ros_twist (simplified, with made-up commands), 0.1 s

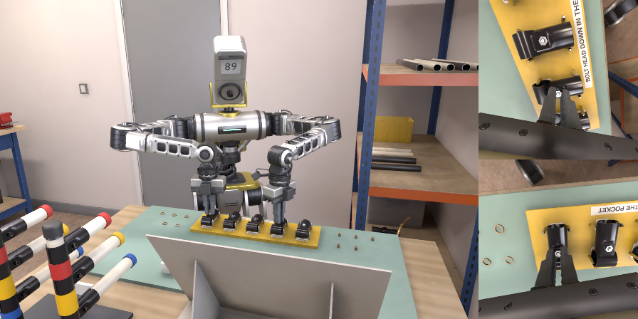R 390 -130 69, 0 0 -100, 34 94 0, 9. L 502 82 69, 0 0 -100, -56 83 0, 9. Base. Camera 1484 -220 582, -94 17 -29, 18 98 -2

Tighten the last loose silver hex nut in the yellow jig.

right_twist: {linear: {x: 0.000, y: 0.000, z: 0.000}, angular: {x: 0.00, y: 0.00, z: -2.06}}
right_gripper: {position: 0.000}
left_twist: {linear: {x: 0.000, y: 0.000, z: 0.000}, angular: {x: 0.00, y: 0.03, z: -2.17}}
left_gripper: {position: 0.000}
cmd_vel: {linear: {x: 0.000, y: 0.000}, angular: {z: 0.00}}
